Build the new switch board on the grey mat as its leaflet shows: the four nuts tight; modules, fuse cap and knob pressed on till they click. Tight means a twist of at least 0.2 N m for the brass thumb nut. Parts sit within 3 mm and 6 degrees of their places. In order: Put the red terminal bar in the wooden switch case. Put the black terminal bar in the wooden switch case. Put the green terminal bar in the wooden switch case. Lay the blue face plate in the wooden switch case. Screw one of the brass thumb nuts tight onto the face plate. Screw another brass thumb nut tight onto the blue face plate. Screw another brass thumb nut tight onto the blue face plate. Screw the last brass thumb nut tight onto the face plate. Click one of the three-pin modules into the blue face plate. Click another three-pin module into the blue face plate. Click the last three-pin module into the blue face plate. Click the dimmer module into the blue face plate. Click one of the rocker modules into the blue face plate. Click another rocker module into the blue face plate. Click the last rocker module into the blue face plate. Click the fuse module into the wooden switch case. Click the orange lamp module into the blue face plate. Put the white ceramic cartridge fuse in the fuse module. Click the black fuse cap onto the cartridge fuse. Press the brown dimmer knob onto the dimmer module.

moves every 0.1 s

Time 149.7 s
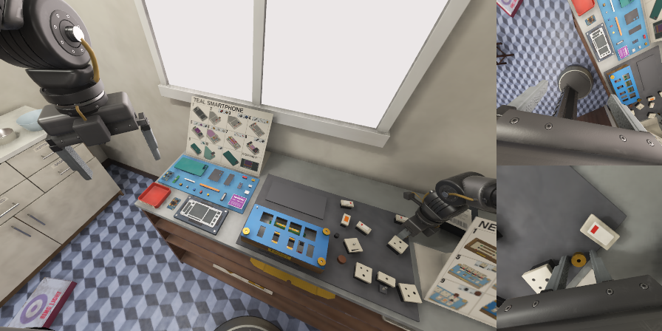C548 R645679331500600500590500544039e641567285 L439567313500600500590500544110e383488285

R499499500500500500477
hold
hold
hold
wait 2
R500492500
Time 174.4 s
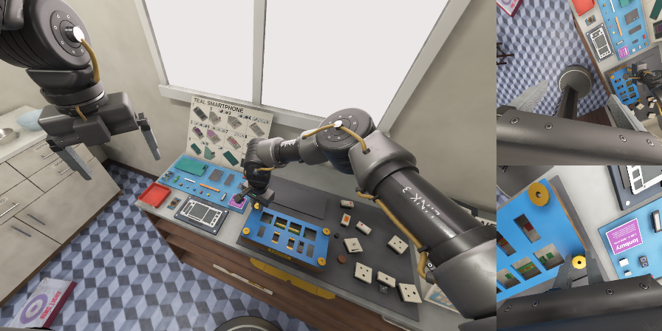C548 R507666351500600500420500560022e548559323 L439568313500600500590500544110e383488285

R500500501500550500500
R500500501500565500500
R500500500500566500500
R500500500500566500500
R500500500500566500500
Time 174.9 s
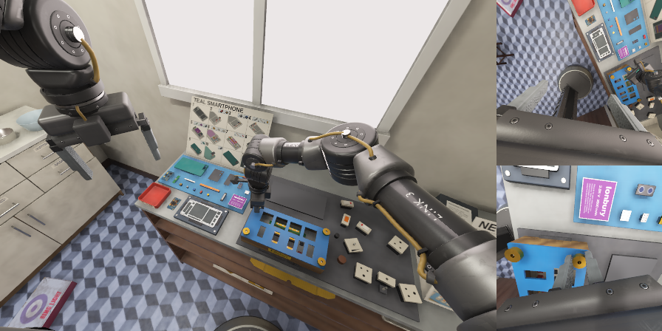C548 R507667352500600500516500599022e551566322 L439568313500600500590500544110e383488285

R500500499500565500500
R500500499500566500500
R500500499500567500500
R500500499500566500500
R500500498500566500500
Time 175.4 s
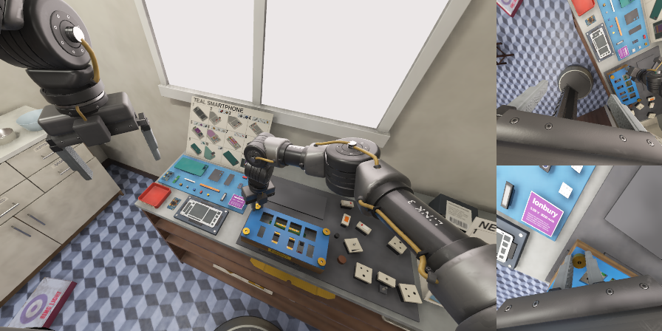C548 R507667352500600500596500529022e553574321 L439568313500600500590500544110e383488285

R500500498500566500500e502506499
R499500498500566500500e501501500
R499500499500566500500e501498500
R499500499500565500500e500499500
R499500499500566500500e500500500
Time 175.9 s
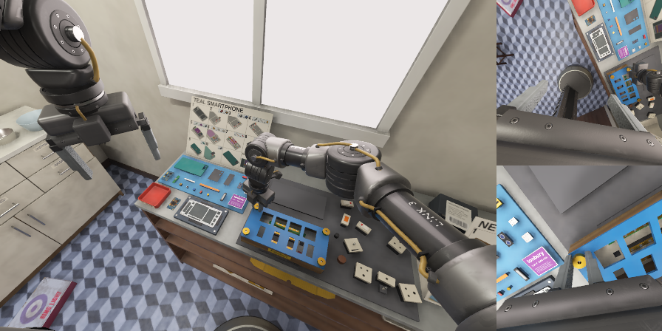C548 R508667352500600500575500434022e554576321 L439567313500600500590500544110e383488285

R499500499500566500500e500501500
R499500499500566500500e500501500
R498500499500566500500e499500500
R498500500500565500500e498500500
R498500500500566500500e498500500
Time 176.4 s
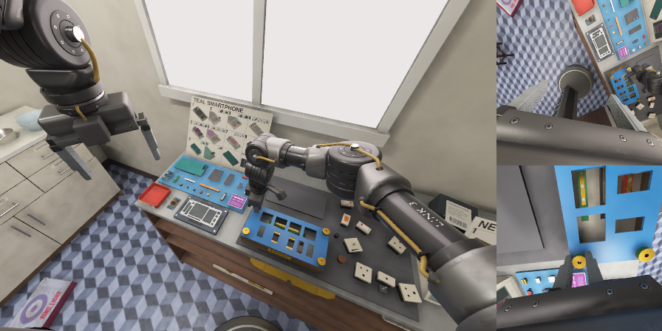C548 R508667352500600500463500407022e554576321 L439567313500600500590500544110e383488285

R498500500500566500500e500501499
R498500501500566500500e498499500
R499500501500563500500e499500500
R499500501500551500500
R499500501500536500514
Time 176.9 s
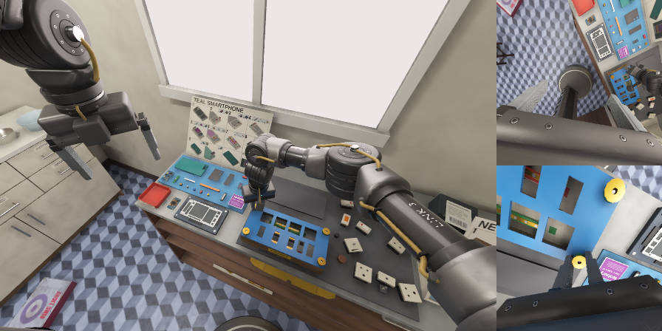C548 R507667351500600500403500475022e554577321 L439567313500600500590500544110e383488285

R499500501500519500509
hold
hold
R500500500500496500500
R500499500500476500500
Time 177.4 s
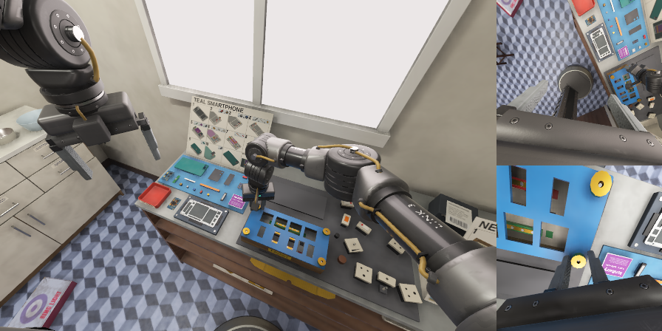C548 R507667352500600500401500488031e554578320 L439567313500600500590500544110e383488285

R500499500500454500500
R500500500500440500500e499484503
R500500500500437500500
R500499500500437500500
R500499499500437500500
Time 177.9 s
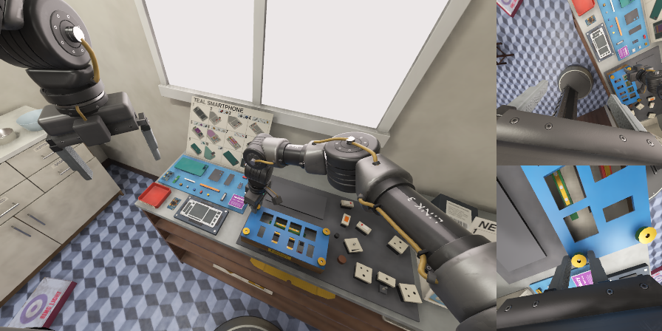C548 R507667352500600500456500410031e553572322 L439568313500600500590500544110e384488285

R500500500500437501500
R500500500500437501500e495483503
R501500500500437500500
R500499500500437500500
R500500500500437500500
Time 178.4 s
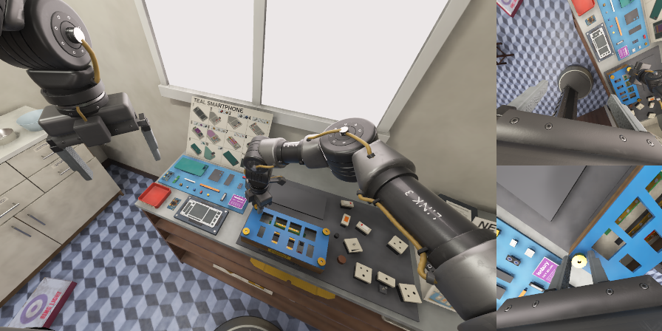C548 R507667352500600500558500418031e550564323 L439568313500600500590500544110e383488285

R500500500500438500500e496492500
R501500500500437500500e499498500
R500499500500437501500e502499500
R500499500500438501500e501498500
R500500500501438500500e500499500
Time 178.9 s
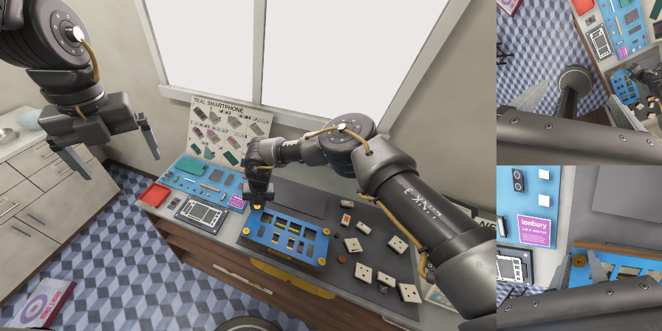C548 R507667351500600499600500501031e549562323 L439568313500600500590500544110e383488285

R500500500501438500500e500499500
R500500500500437500500e499500500
R500500500500437500500e499499500
R500500500500437500500e499500500
R500500500500437500500e499500500
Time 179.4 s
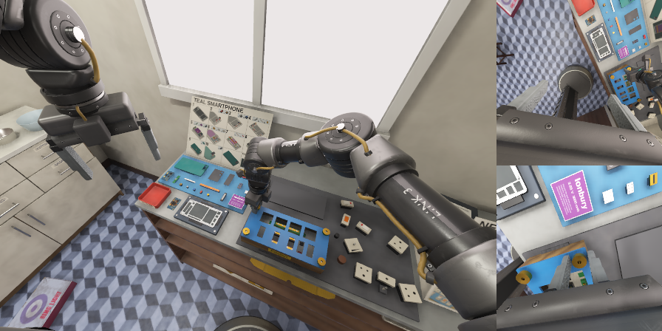C548 R507667352500600500537500593031e549561323 L439568313500600500590500544110e383488285

R500500500500441500500e501502500
R500500500500457500500
R500500499500475500483
R500499500500490500500
hold
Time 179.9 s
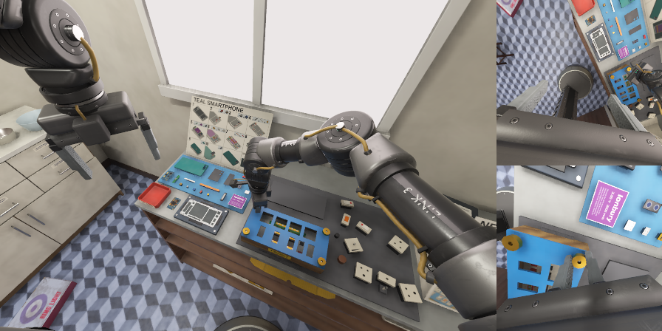C548 R507666352500600500485500599023e548561323 L439567313500600500590500544110e383488285

hold
hold
hold
R500500500500524500500
R500500500500549500500
R500500500500563500500
